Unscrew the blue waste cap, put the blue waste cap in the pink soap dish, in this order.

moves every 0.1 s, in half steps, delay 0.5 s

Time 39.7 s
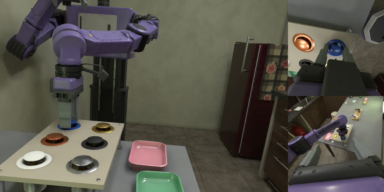C514 R431473464540550423411500454094e366517497 L452560394500600500514500599046e491498468

L500500500500652500500
L500500500500646500500
L500500500500622500500
L500500500500590500500
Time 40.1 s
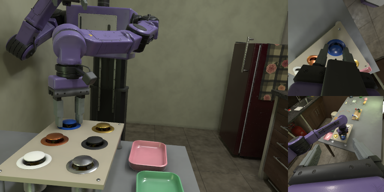C514 R431473464540550423411500454094e366517497 L452560394500600500583500556046e491498468

L500500500500552500500
hold
hold
L500498500500502500482
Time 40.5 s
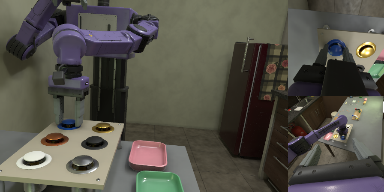C514 R431473464540550423411500454094e366517497 L452560394500600500598500478046e491498469

hold
hold
hold
L500500500500492500500
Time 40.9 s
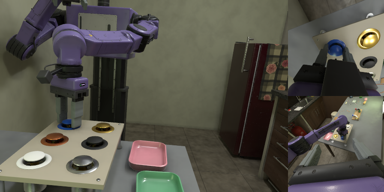C514 R431473464540550423411500454094e366517497 L452560394500600500586500450046e491498468

L500500500500454500500e497506503
L500500500500408500500
L500498500500372500500
L500498500500356500500
L500498500500350500500e501500502
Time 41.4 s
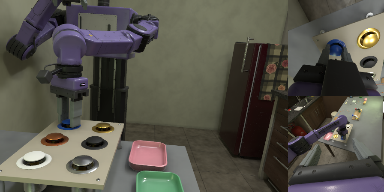C514 R431473464540550423411500454094e366517497 L452560394500600500586500449037e491498468

L500498500500348500500
L500498500500348500500
L500498500500348500500
L500498500500348500500e501502502
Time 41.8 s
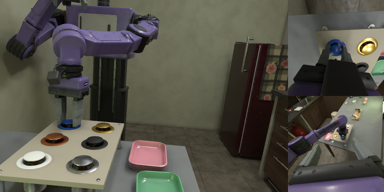C514 R431473464540550423411500454094e366517497 L452560394500600500599500484037e491498469

L500498500500348500500
L500498500500348500500
L500498500500348500500
L500498500500348500500
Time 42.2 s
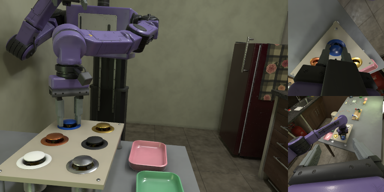C514 R431473464540550423411500454094e366517497 L452560394500600500578500562037e491498469

L500498500500348500500e503502503
L500498500500348500500
L500498500500348500500
L500498500500348500500
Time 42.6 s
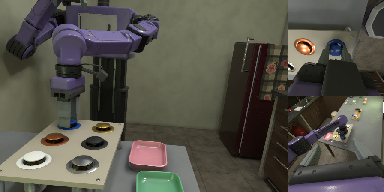C514 R431473464540550423411500454094e366517497 L452560394500600500507500600037e491498469

L500498500500348500500e502500500
L500498500500348500500
L500498502500348500500
L500498502500348500500
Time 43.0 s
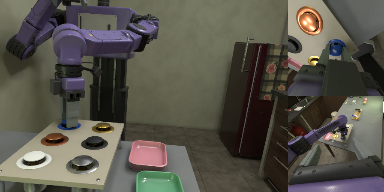C514 R431473464540550423411500454094e366517497 L452560394500600500431500572037e491498468

L500498502500348500500e502500499
L500498502500348500500
L500498502500352500500
L500496502500378500500
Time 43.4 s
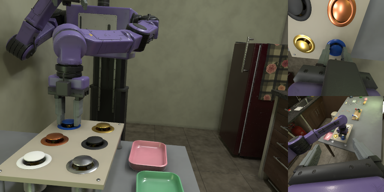C514 R431473464540550423411500454094e366517497 L452560394500600500400500497037e491497468

L500494500500410500500
L500492500500448500500
L500492500500474500500
hold
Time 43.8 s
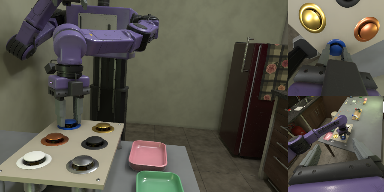C514 R431473464540550423411500454094e366517497 L452560394500600500435500424037e492497468

hold
hold
hold
L500496500500500500510
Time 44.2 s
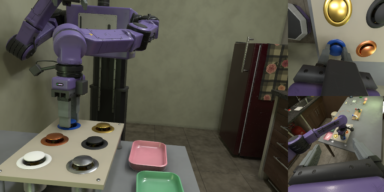C514 R431473464540550423411500454094e366517497 L452560394500600500486500401037e492496468

L500500500500508500500
L500502502500548500500e494510501
L500506502500592500500
L500504500500628500500
L500500500500644500500
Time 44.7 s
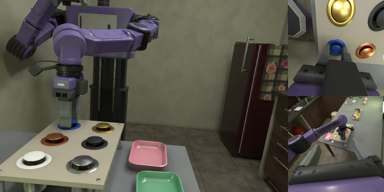C514 R431473464540550423411500454094e366517497 L452560394500600500491500400037e492496468

L500500500500650498500
L500498502500652498500e494502501
L500500502500652500500
L500500500500652500500
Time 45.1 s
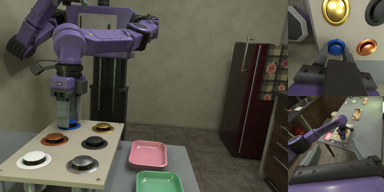C514 R431473465540550423411500454094e366517497 L452560394500600500472500404047e492497468

L502500500500652500500
L500500500500652500500e498504501
L500500500500652500500
L500500500500652500500
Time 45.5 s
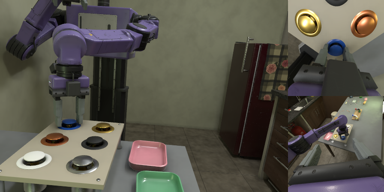C514 R431473464540550423411500454094e366517497 L452560394500600500411500454047e491497468

L500500500500652500500
L502500500500652500500e498504501
L500500500500652500500
L500500500500652500500
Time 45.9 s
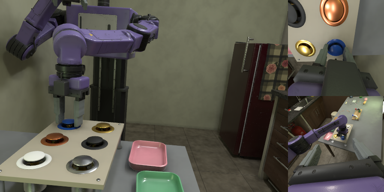C514 R431473464540550423411500454094e366517497 L452560394500600500406500534047e492497468

L500498500498652500500
L500498500498652500500
L500500500498652500500e500506498
L500500500500652500500
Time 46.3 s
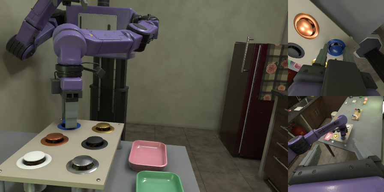C514 R431473464540550423411500454094e366517497 L452560394500600500462500593047e491497468

L500500500500652500500
L500500500500652500500
L500498500500652500500e501502502
L500500500500646500500
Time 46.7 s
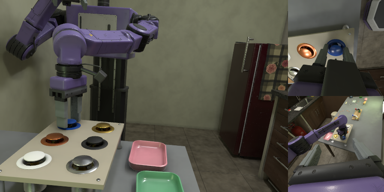C514 R431473464540550423411500454094e366517497 L452560394500600500544500590047e492498468

L500500500500622500500
L500500500500590500500
L500500500500552500500
hold
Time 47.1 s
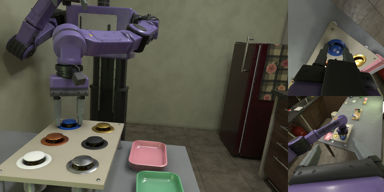C514 R431473464540550423411500454094e366517497 L452560394500600500596500528047e491498468

hold
L500498500500502500481
hold
hold
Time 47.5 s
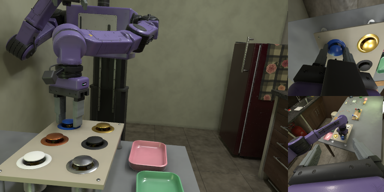C514 R431473464540550423411500454094e366517497 L452560394500600500591500459047e491498469

hold
L500500500500492500500
L500500500500454500500
L500500500498408500500e504506501
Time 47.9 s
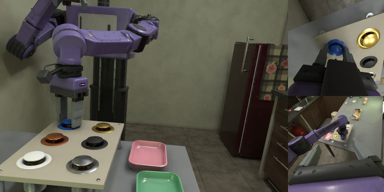C514 R431473464540550423411500454094e366517497 L452560394500600500586500449045e491498469

L500498500498372500500
L500498500500356500500
L500498500500350500500
L500498500500348500500e500502502
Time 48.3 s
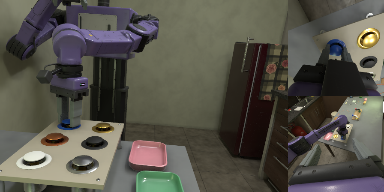C514 R431473464540550423411500454094e366517497 L452560394500600500587500451037e491498469

L500498500500348500500
L500498500500348500500
L500498500500348500500
L500498500500348500500
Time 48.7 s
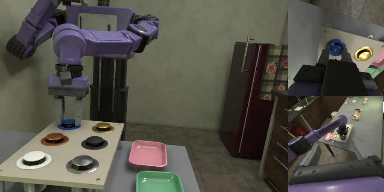C514 R431473464540550423411500454094e366517497 L452560394500600500599500514037e491498469

L500498500500348500500e500502500
L500498500500348500500
L500498500500348500500
L500498500500348500500
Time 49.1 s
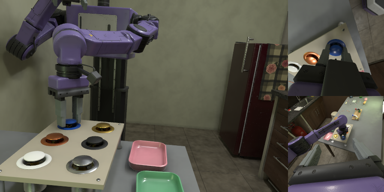C514 R431473464540550423411500454094e366517497 L452560394500600500556500583037e491498469

L500498500500348500500
L500498500500348500500e500500500
L500498500500348500500
L500498500500348500500
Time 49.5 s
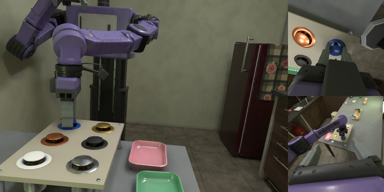C514 R431473464540550423411500454094e366517497 L452560394500600500476500597037e491498468

L500498500500348500500
L500498500500348500500e501500502
L500498500500348500500
L500498500500348500500
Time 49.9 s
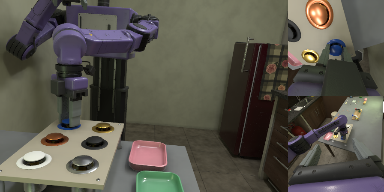C514 R431473464540550423411500454094e366517497 L452560394500600500412500548037e492497468

L500498500500348500500
L500498500500352500500e501500502
L500496500500378500500
L500492500500410500500
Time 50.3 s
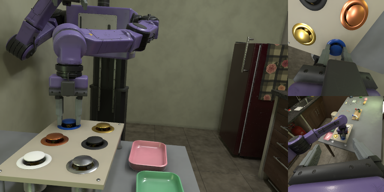C514 R431473464540550423411500454094e366517497 L452560394500600500406500467037e492497468

L500492500500448500500
L500492500500474500500
hold
hold
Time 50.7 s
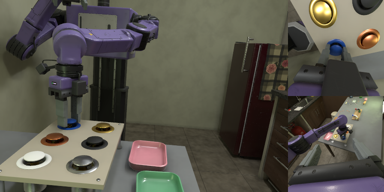C514 R431473464540550423411500454094e366517497 L452560394500600500460500408037e492497468

hold
hold
L500496500500500500510
L500498500500508500500
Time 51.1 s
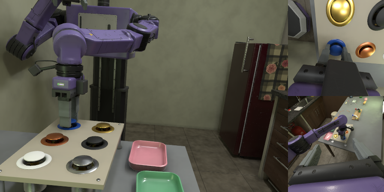C514 R431473464540550423411500454094e366517497 L452560394500600500490500401037e492497468

L500504502500548500500
L500504502500592500500
L500502500500628500500e500506500
L500500500500644500500
L500500502500650500500
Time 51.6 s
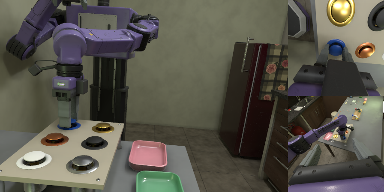C514 R431473464540550423411500454094e366517497 L452559394500600500491500400047e492497468

L500500502500652500500
L500500500500652500500e495504503
L500500500500652500500
L500500500500652500500
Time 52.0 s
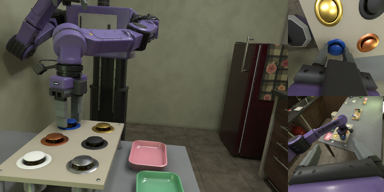C514 R431473464540550423411500454094e366517497 L452560394500600500455500411047e492497468

L502500500500652498500
L500500500500652500500
L500500500500652500500e497504503
L500500500500652500500
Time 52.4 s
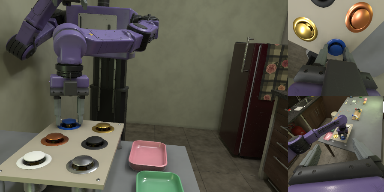C514 R431473464540550423411500454094e366517497 L452560394500600500404500473047e492497468

L500500500500652500500
L500500500498652500500
L500498500498652500500
L500498500500652500500e503504503
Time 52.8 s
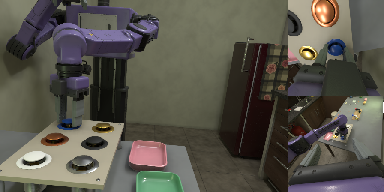C514 R431473464540550423411500454094e366517497 L452560394500600500415500553047e491497468

L502500500500652500500
L500500500500652500500
L500500500500652500500
L500500500500652500500e495502503
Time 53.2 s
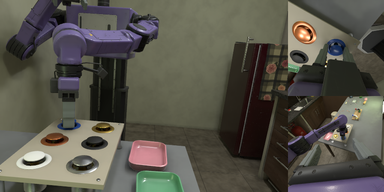C514 R431473464540550423411500454094e366517497 L452560394500600500482500598047e491497468

L500500500500652500500
L500500502500652500500
L500500500498646500500
L500500500498622500500
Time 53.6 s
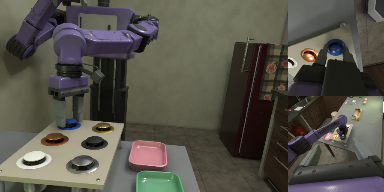C514 R431473464540550423411500454094e366517496 L452560394500600500561500579047e492498468

L500500498500590500500
L500500500500552500500
hold
L500500500500508500500e499508504
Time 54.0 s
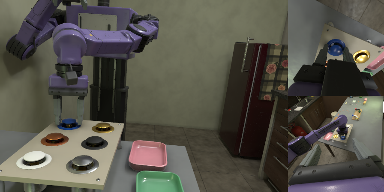C514 R431473465540550423411500454094e366517497 L452560394500600500600500508047e491498469

L500500500500502500481
hold
hold
hold
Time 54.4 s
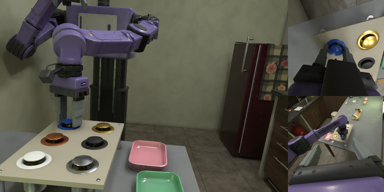C514 R431473464540550423411500454094e366517497 L452560394500600500588500452047e491498468

L500500500500492500500
L500500500500454500500
L500500500500408500500
L500498500500372500500
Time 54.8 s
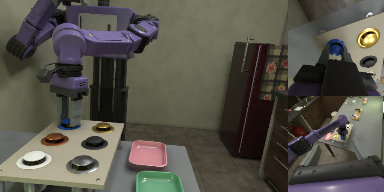C514 R431473464540550423411500454094e366517497 L452560394500600500586500449037e491499469

L500498500500356500500e500498500
L500498500500350500500
L500498500500350500500
L500498500500348500500
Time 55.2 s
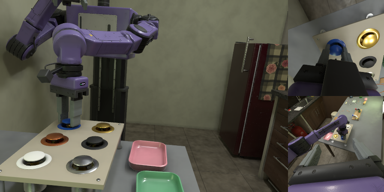C514 R431473464540550423411500454094e366517497 L452560394500600500589500454037e491499469

L500498500500348500500e500502502
L500498500500348500500
L500498500500348500500
L500498500500348500500
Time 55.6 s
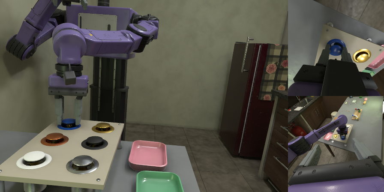C514 R431473464540550423411500454094e366517497 L452560394500600500597500525037e491498469

L500498500500348500500
L500498500500348500500e503502503
L500498500500348500500
L500498500500348500500
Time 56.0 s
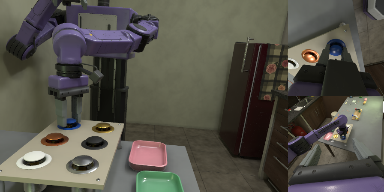C514 R431473464540550423411500454094e366517497 L452560394500600500547500588037e491498468

L500498500500348500500
L500498500500348500500e504498501
L500498500500348500500
L500498500500348500500
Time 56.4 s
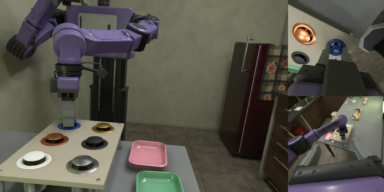C514 R431473464540550423411500454094e366517497 L452560394500600500466500594037e491497468

L500498500500348500500e500500500
L500498500500348500500
L500498500500348500500
L500498500500348500500
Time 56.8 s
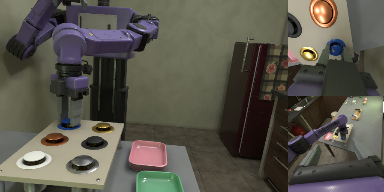C514 R431473464540550423411500454094e366517497 L452560394500600500408500538037e491497468

L500498500500352500500e502500500
L500496500500378500500
L500494500500410500500
L500492500500446500500
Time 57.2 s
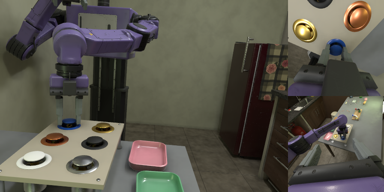C514 R431473464540550423411500454094e366517497 L452560394500600500410500457037e492497468

hold
hold
hold
hold
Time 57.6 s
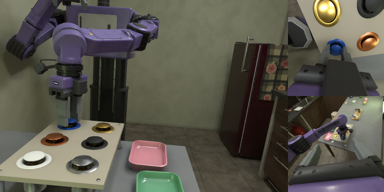C514 R431473464540550423411500454094e366517497 L452560394500600500468500405037e492497468

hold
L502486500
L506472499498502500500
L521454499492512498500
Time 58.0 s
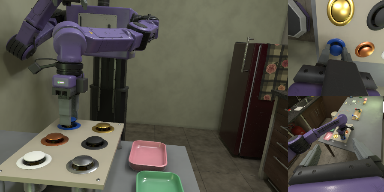C514 R431473464540550423411500454094e366517497 L452559394500600500491500400037e492496468

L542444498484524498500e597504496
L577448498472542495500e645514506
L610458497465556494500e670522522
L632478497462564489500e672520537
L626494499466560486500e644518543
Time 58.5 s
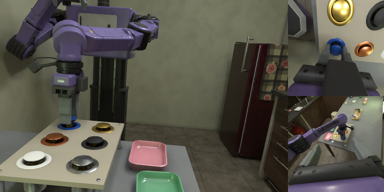C514 R431473464540550423411500454094e366517497 L452557394500600500490500400037e493496468

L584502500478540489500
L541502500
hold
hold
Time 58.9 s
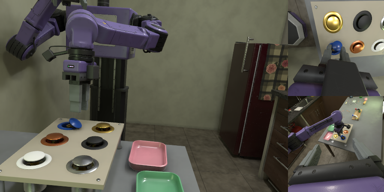C514 R431473464540550423411500454094e366517497 L462549393501599487472487405028e512497468

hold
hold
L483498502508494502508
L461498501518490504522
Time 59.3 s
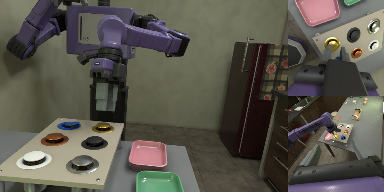C514 R431473465540550423411500454094e366517497 L478548393501596472448476418028e531499473

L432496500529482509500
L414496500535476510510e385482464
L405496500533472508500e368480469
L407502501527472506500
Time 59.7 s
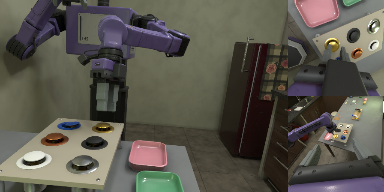C514 R431473464540550423411500454094e366517497 L478548393501596472447476418028e531499473

L426514501518476504500
L449522500510480502500
L471522499
hold
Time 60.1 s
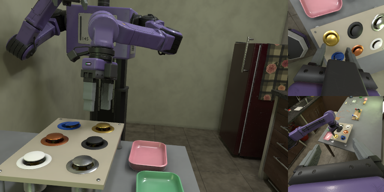C514 R431473464540550423411500454094e366517497 L470548393499599484455485412060e520497469

L496506499500498500500
hold
hold
hold
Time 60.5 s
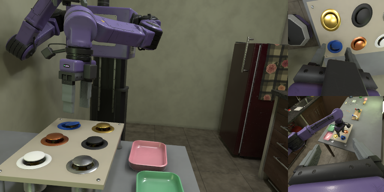C514 R431473464540550423411500454094e366517497 L457550393498600497468496405060e502495467

L500514500500500500496
L498530500500500500492
L498544500
L496544499500500500497
